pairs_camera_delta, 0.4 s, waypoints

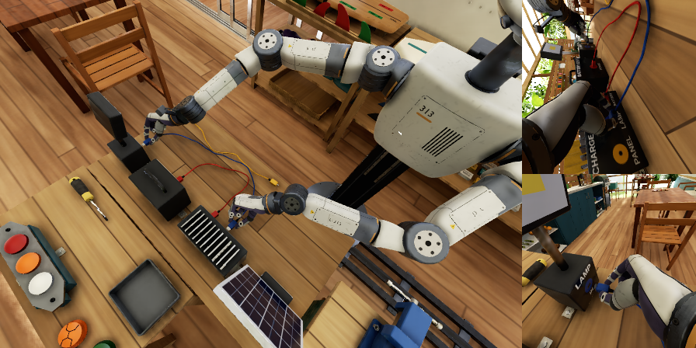R -416 -131 870, -53 76 39, -73 -63 25, 7, tips 17 30 124, 16 59 125, 7 45 62, -10 43 56, -22 42 51. L -85 152 747, -55 77 32, 73 63 -26, 6, tips 15 -31 124, 16 -58 126, 7 -45 63, -10 -42 56, -22 -42 51. Base. Camera 791, 9 -48 -87

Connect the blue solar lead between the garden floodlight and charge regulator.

R: position x=-7 y=+6 z=-5 grip=-7 thumb thumb_x=+1 thumb_y=+8 thumb_z=-3 index index_x=+1 index_y=-8 index_z=-3 middle middle_x=+0 middle_y=+0 middle_z=+0 ring ring_x=+0 ring_y=+0 ring_z=+0 little little_x=+0 little_y=+0 little_z=+0 | L: position x=-9 y=+8 z=-4 rotation rx=+0.1 ry=-0.1 rz=+0.1 grip=-6 thumb thumb_x=+2 thumb_y=-19 thumb_z=-6 index index_x=+3 index_y=+18 index_z=-8 middle middle_x=+0 middle_y=+0 middle_z=+0 ring ring_x=-1 ring_y=+0 ring_z=+1 little little_x=+0 little_y=+0 little_z=+0 | base forward=+0 left=+0 turn_left=+0.0
